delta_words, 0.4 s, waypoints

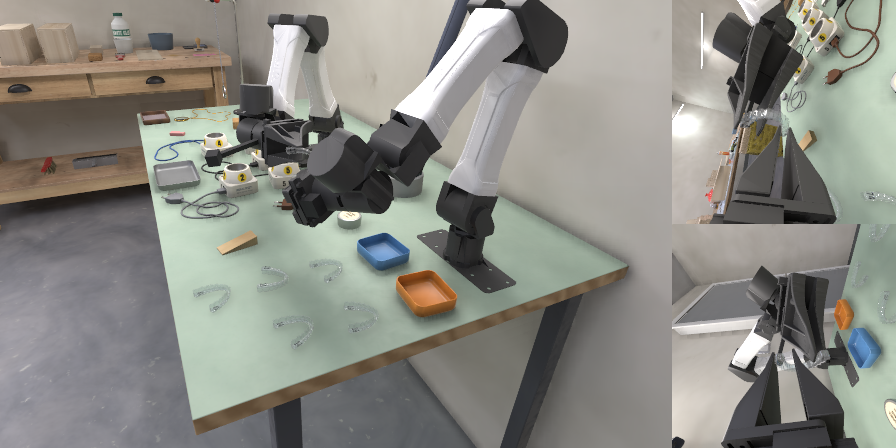R -65 237 670, 73 -6 -68, -2 99 -11, 22. L -50 275 663, -71 28 64, 37 93 1, 9. Camera 420, 1 48 87, 100 -1 0

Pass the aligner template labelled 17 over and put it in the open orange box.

R up 2 near 1 tipnear 1 close 15 L down 2 near 1 tipaway 0 close 4
